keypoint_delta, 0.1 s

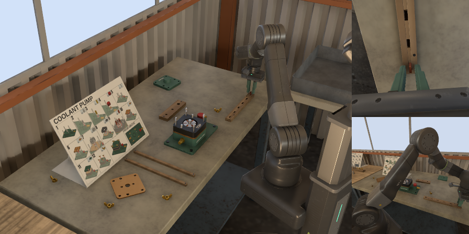R 409 1129 1964, 0 100 0, -86 0 51, 18. Base. Camera 1169, 1 55 83, 100 -1 0

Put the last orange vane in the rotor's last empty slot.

R500500500485500508515500491 B500500500
